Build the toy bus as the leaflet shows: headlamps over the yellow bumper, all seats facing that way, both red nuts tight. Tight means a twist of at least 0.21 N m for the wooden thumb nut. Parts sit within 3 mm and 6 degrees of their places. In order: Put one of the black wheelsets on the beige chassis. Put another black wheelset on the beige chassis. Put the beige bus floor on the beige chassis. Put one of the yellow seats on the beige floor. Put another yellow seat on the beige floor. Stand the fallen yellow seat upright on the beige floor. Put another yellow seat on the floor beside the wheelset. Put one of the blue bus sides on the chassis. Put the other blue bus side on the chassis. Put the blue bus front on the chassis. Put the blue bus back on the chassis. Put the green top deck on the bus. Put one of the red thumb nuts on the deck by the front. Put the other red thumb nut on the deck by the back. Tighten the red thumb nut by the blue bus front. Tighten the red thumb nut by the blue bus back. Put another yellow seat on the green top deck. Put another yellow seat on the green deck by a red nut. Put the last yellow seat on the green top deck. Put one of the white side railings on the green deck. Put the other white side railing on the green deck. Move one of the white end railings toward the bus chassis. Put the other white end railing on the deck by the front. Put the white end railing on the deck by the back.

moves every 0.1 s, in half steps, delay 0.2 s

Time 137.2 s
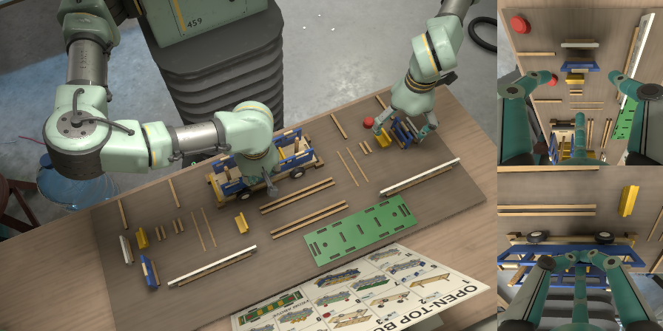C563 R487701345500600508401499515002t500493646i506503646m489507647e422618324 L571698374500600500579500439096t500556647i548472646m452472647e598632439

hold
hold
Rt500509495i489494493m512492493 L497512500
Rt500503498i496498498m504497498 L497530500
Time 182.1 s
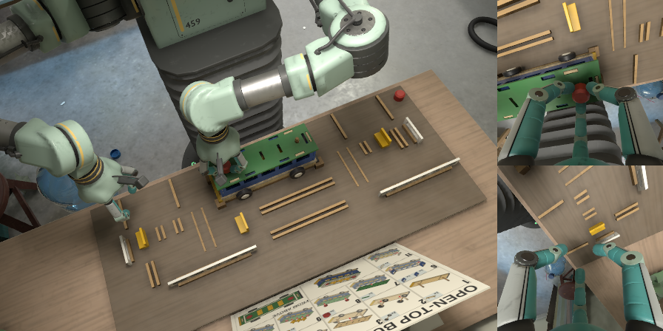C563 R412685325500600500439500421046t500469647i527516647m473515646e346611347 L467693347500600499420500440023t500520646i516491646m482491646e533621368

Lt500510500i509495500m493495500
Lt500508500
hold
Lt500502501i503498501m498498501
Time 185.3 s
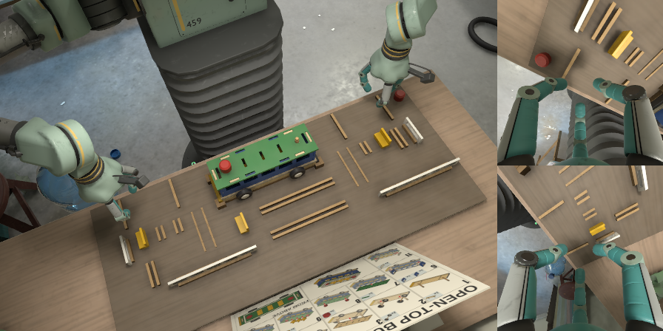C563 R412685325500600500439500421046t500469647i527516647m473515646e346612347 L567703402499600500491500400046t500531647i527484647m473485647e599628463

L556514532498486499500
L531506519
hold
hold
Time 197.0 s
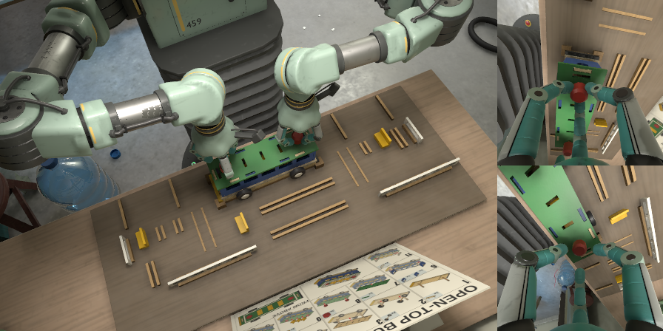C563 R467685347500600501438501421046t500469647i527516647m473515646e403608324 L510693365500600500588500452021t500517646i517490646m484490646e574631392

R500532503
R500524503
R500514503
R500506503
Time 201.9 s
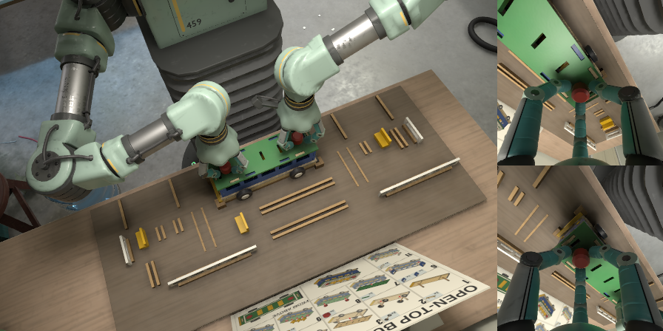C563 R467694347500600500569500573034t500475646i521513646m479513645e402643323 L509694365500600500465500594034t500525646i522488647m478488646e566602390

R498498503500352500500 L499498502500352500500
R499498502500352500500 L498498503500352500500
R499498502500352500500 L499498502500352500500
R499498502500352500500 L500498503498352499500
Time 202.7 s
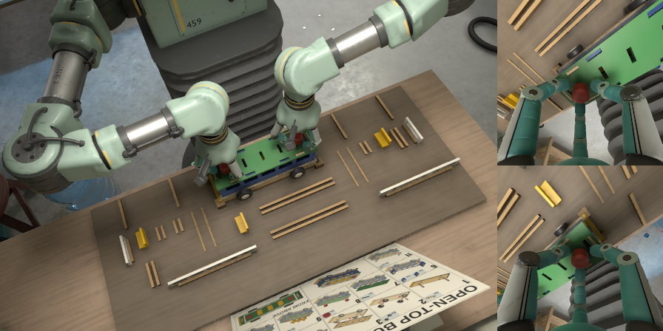C563 R467694347500600500426500567037t500473646i523513647m477513646e402627322 L510694365500600500407500464037t500527646i523487647m477487646e570611391

R499496502500352500500 L499498502500352500500
R499498502500352500500 L499498502500352500500
R499498502500352500500 L499498502500352500500
R499498502500352500500 L500498503500352500500
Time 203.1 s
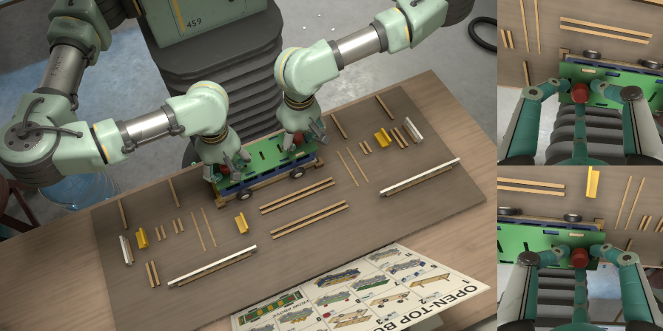C563 R467694347500600500401500484037t500473646i523513647m477513646e403619322 L510694365500600500470500405037t500527646i523487647m477487646e572619391

R498498503500352500500 L500498503500352500500
R499498504500352500500 L500498503498352499500
R499496504500352500500 L499498502498352499500
R500496503500352500500 L498498503500352500500
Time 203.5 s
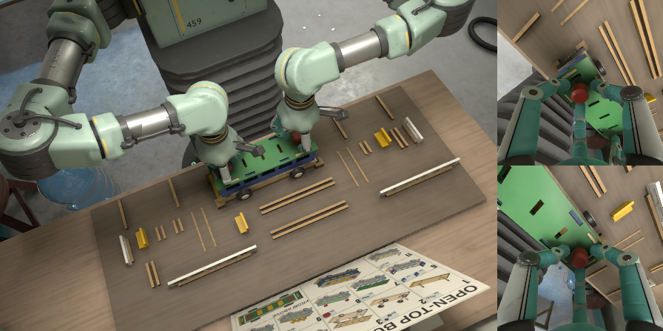C563 R467694347500600500434500425037t500473646i523513647m477513646e404615323 L510694365500600500538500408037t500527646i523487647m477487646e573625392

R499496502500352500500 L498498503500352500500
R499498502500352500500 L499498502500352500500e502542504
R499498502500352500500 L499498502500352500500
R499498502500352500500 L499498502500352500500
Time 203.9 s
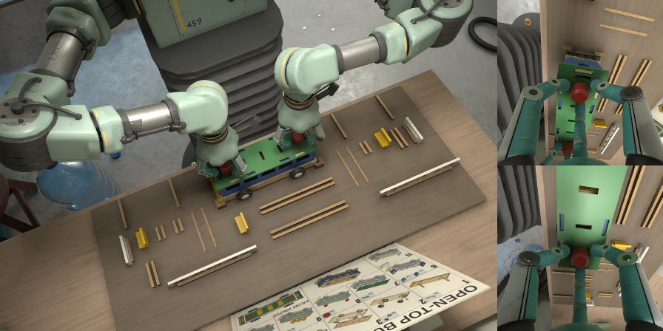C563 R467694347500600500508500400037t500473646i523513647m477513646e406609324 L510694365500600500593500463037t500527646i523487647m477487646e574632392

R499498502500352500500e517464510 L499498502500352500500
R499498502500360500500 L499498502500358500500
R500498503500398500500 L500498503500396500500
R500496503500440500500 L500498503500438500500
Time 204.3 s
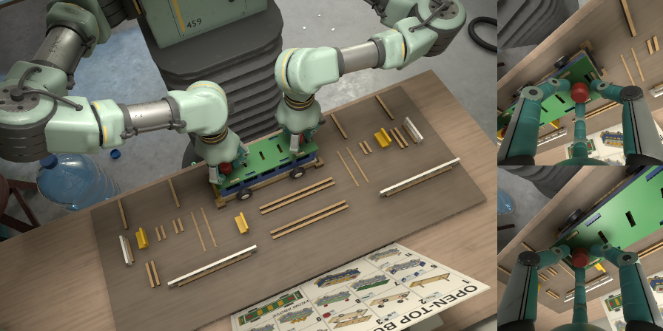C563 R467694347500600500583500444037t500473646i523513647m477513646e409602325 L510694365500600500587500549037t500527646i523487647m477487646e573641393

hold
hold
R499498502
hold
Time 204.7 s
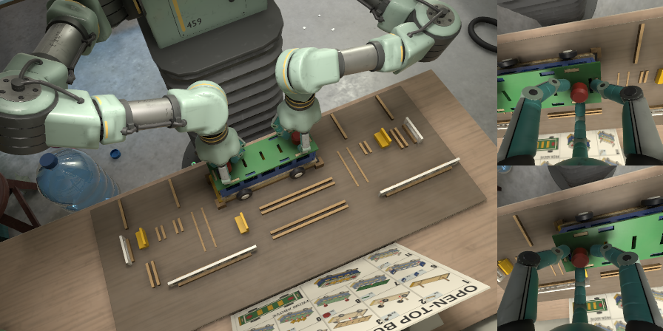C563 R467694347500600500594500467037t500473646i523513647m477513646e409600326 L510694365500600500571500570037t500527646i523487647m477487646e573643393

hold
hold
L496498502
hold
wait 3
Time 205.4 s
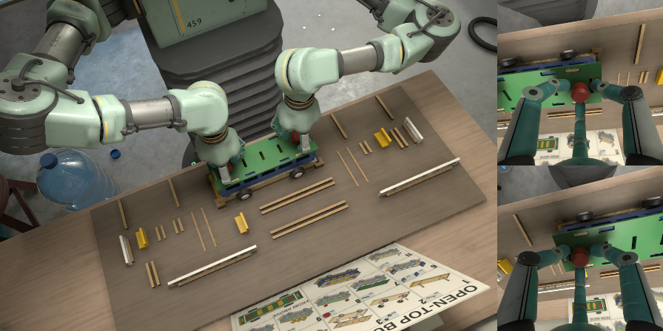C563 R467694347500600500594500467037t500473646i523513647m477513646e409600326 L509694365500600500571500570037t500527646i523487647m477487646e573643393

R499496502t500508500i492496500m507496500 L499494502t500492500i492504500m507504500
R500494500t500511500i489494500m510494500 Lt500489500i489506500m510506500
R500498500t500511500m510494500 L497496500t500489500m510506500
R500502500500508500500t500502499i495497497m504498498 L496500502498508499500t500498499i496502498m503502498
R500504500500546500500t500506496i490494493m507496495 L497502500498546499500t500495496i492505494m506503495
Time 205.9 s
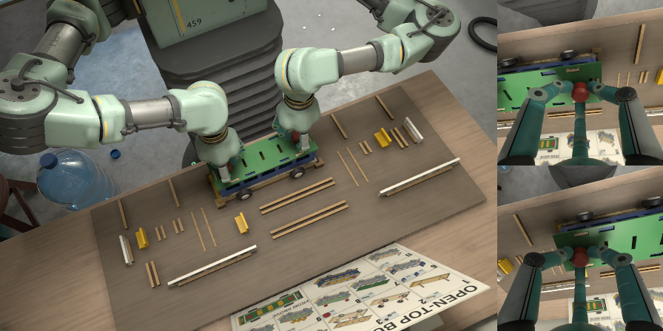C563 R467693347500600500594500467024t500480647i518510648m483510647e409600326 L509694365500600500571500570024t500520647i517490648m483490647e573643393

R500504500500590500500t500510494i486492491m511493492 L499504502500592500500t500491495i488507492m511506493
R499502502500628500500t500508496i488495494m508495495 L499500502500628500500t500493497i493505496m508503496
R499500502498646499500t500509496i487495494m509495495 L499498502500646500500
R499500502498652499500m509494495 L499498502500652500500
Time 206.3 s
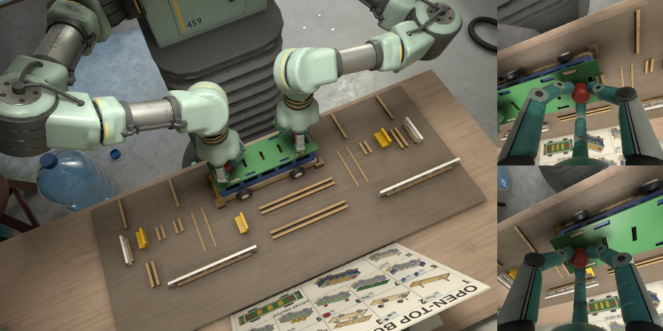C563 R467694347500600500582500443022t500480646i517508646m485509645e409602326 L509694365500600500587500549022t500520646i515491646m483492646e573641392

R499498502498654499500m510494495 L500498500500654500500t500493497i492505496m509503496
R499498502500654500500t500509496 L498498499500654500500t500492496i490506495m510504495
R499498502500654500500 L497498500500654500500t500490496i489507494m511505495
R499498502500654500500 L497498500500654500500t500491496
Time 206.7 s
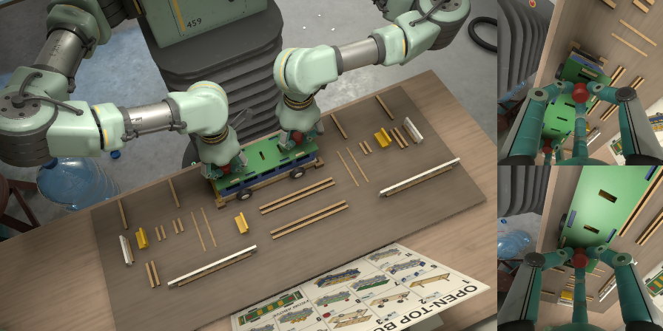C563 R467694347500600500516500401022t500480646i517509646m484509645e407607324 L509694365500600500596500471022t500520646i516491646m483491645e573634392

R499498502500656500500 L497498500500654500500m510506495
R499498502498656499500 L497498500500656500500i488507494
R499498502498656499500 L497498500500656500500
R499498502498654499500 L497498500500656500500
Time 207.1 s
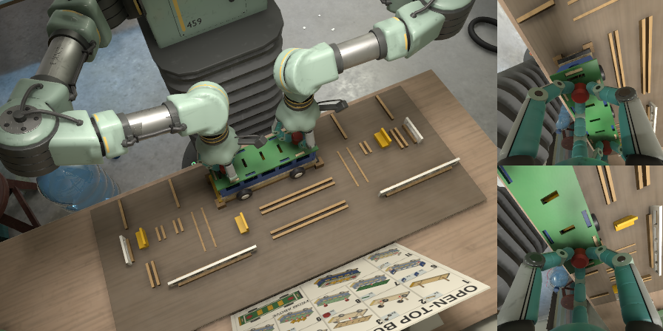C563 R467694347500600500430500429022t500481646i516509646m484509645e405614323 L509694365500600500534500406022t500519646i516491646m484491645e573625391

R499498502500654500500 L497496500500654500500
R500498500500654500500 L496496502500654500500
R500498500500654500500 L496496502500654500500
R499498502498656499500 L496496502500654500500
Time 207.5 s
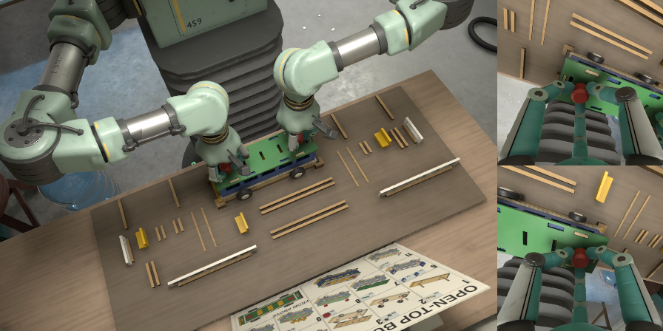C563 R467694347500600500400500493022t500481646i516509646m484509645e404619322 L509694365500600500462500407022t500519645i516490646m484491645e572619391

R499498502498656499500 L496496502500656500500
R499498502498656499500 L496496502500656500500
R499498502498654499500m510492495 L496496502500656500500
R499496502500654500500 L498496503500654500500
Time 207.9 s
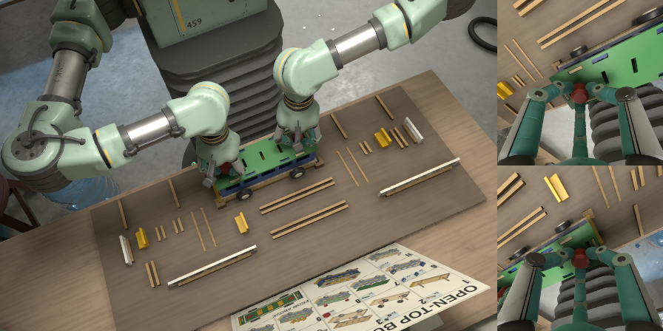C563 R467694347500600500428500569022t500481645i516509646m484510646e402626322 L509694365501600500406500465022t500519645i516490646m483491645e570613390

R499496502500654500500 L498496503500654500500i489509494e481460496
R500496500500654500500 L499496502500654500500
R499498502498654499500 L499496502500654500500
R499498502498654499500 L499496502500654500500
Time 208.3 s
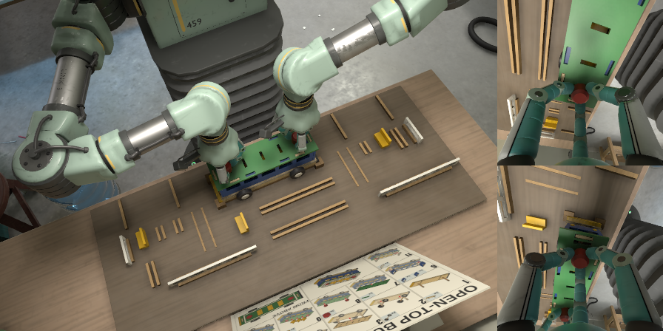C563 R467694347500600500502500600022t500481645i516509646m484510646e402634322 L509694365500600500411500546022t500519645i516490646m483491646e568607390

R500498503498654499500 L498496503501654498500
R500496503500656500500 L498496503501656498500
R499496502500648500500 L498496503501648498500
R499496502500610500500 L499496502500610500500
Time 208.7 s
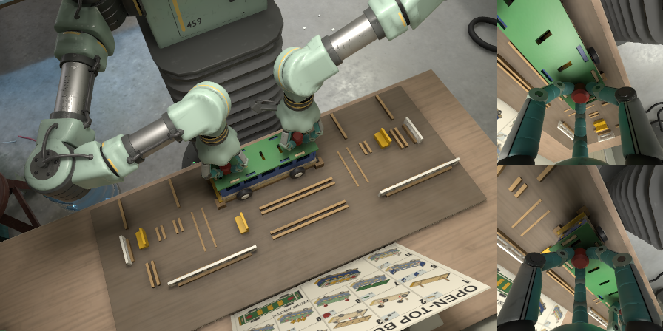C563 R467694347500600500575500566022t500481645i516509646m484510646e402642323 L509694365500600500474500596022t500519645i515490646m483491646e566602389

hold
L499498502500526500500t500493497i493507495m510504495
Rt500505498i492497497m506494497 Lt500495498i495506497m508503497
hold
